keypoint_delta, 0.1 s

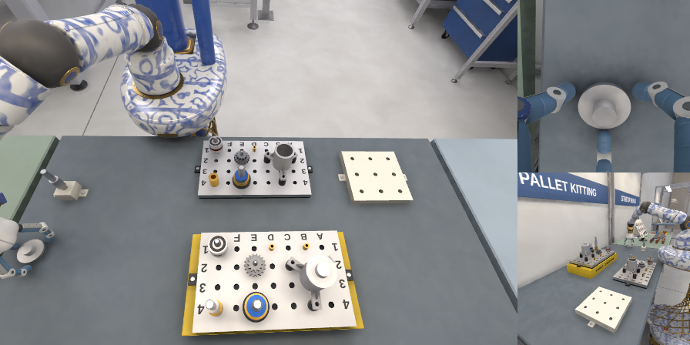R -535 646 159, 0 100 1, 97 1 -25, 69, tips 0 -43 146, 37 22 147, -37 22 146. Base. Camera 1525, 4 85 53, 100 -5 0

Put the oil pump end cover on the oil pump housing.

R500500500510500497490500502t500505500i496497500m504497500 B500500500
